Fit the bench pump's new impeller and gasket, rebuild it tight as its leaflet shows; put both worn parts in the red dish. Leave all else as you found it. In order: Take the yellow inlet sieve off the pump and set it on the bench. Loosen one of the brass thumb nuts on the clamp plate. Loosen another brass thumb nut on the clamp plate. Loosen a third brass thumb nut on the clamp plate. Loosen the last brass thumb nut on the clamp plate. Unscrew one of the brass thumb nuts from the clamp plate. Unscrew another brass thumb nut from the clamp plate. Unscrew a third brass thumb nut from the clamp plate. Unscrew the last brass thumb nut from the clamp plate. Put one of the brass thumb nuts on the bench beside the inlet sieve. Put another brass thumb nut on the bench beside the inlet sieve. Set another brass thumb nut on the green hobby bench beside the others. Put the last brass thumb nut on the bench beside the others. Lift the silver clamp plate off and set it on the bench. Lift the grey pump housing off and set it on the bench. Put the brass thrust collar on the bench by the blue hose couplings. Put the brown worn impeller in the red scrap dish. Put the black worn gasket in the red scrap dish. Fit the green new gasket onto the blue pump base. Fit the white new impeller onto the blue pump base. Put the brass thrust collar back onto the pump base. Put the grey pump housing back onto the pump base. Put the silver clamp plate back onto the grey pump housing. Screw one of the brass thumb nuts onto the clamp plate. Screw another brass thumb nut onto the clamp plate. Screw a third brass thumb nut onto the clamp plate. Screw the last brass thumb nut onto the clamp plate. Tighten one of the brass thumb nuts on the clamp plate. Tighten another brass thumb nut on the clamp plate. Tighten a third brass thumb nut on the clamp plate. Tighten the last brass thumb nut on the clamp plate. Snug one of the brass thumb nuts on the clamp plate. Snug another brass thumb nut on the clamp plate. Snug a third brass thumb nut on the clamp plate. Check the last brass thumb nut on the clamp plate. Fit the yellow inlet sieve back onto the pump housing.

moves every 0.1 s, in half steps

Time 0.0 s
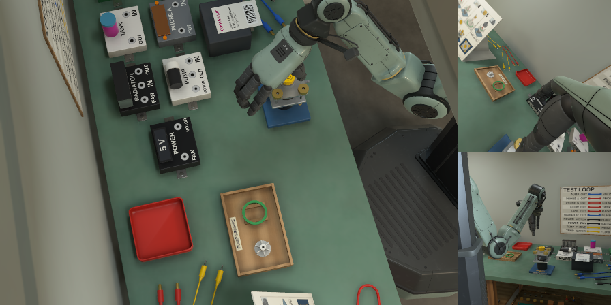C570 R524841408500600500417500445115t519487648i527625649m505626650r484626645e607840407

hold
R500496500
R500484500e500484500
R500468500e502468500
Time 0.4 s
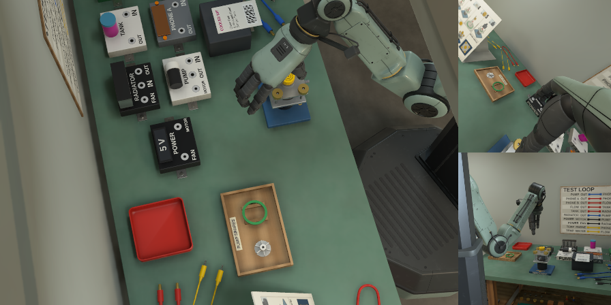C570 R524839408500600500417500445115t519487648i527625649m505626650r484626645e607839407

R500456500e498458500
R500448500e494456501
R500450500e496456502
R500460500e500458500
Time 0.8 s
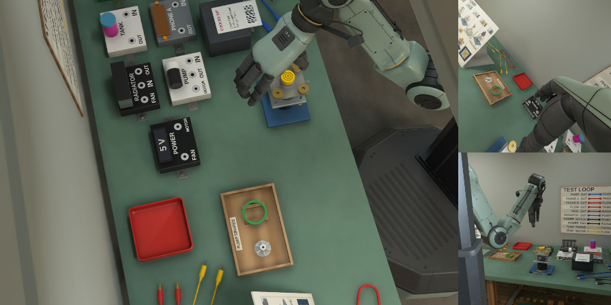C570 R524828408500600500417500444115t519487648i527625649m505626650r484626645e606829408

R500460500e502460500
R502458500e500460500
R502460500e500460500
R500462500e502462500
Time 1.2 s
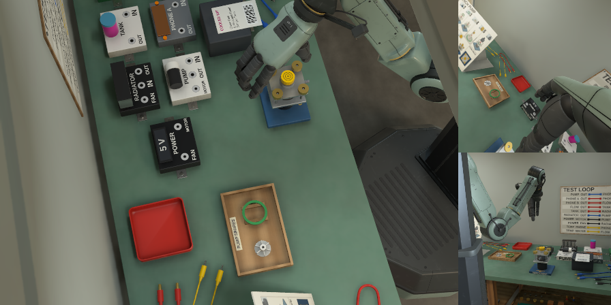C570 R524819408500600500417500445115t519487648i527625649m505626650r484626645e606820408

R500464500e502462498
R500470500e506464497
R500484498e508474497
hold
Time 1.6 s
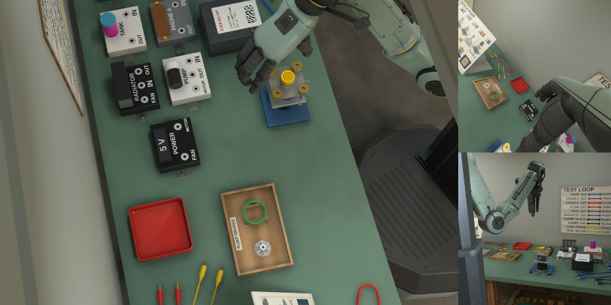C570 R524814408500600500417500445115t519487648i527625649m505626650r484626645e607812407

R500500500
hold
hold
hold
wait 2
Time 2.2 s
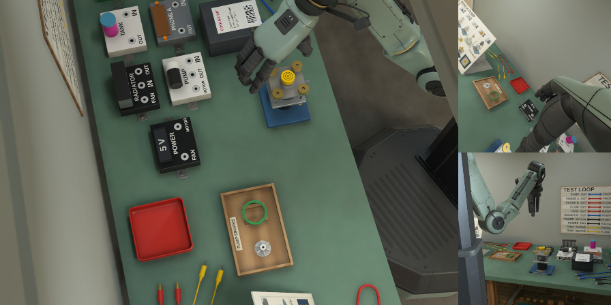C570 R524814408500600500417500445115t519487648i527625649m505626650r484626645e608812407

hold
R500494500
R500484500e500484500
R500474500e502472500
R500474500e502472500
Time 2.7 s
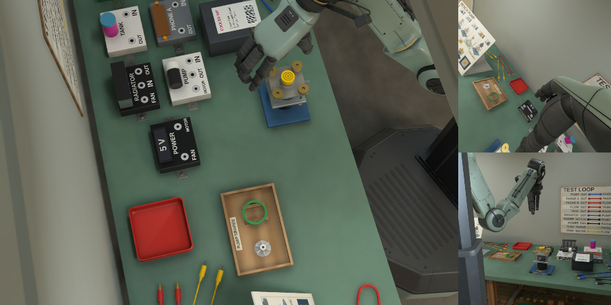C570 R524810408500600500417500445115t519487648i527625649m505626650r484626645e607809407

R500486500e500484500
R500496500
hold
hold
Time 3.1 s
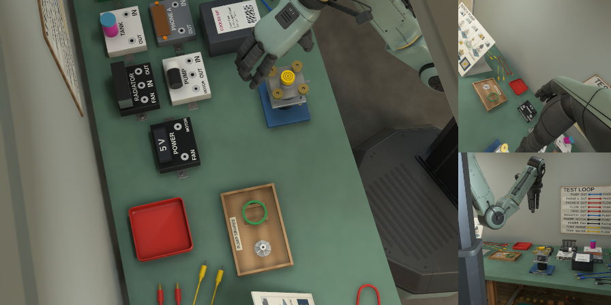C570 R524809408500600500417500445115t519487648i527625649m505626650r484626645e608807407

hold
hold
B495500500
B484500500
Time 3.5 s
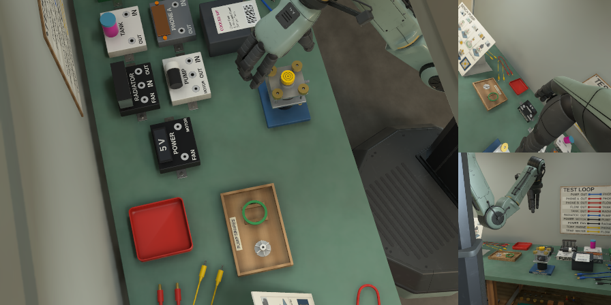C570 R524809409500600500417500445115t519487648i527625649m505626650r484626645e608807408

B471500500
B460500500
B453500499
R506496503 B451500499
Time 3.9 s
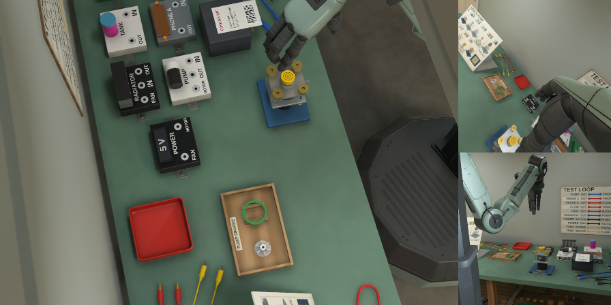C570 R541808420500600500417500445115t519487648i527625649m505626650r484626645e622807417

B454500500
B461500500
B472500500
B485500500
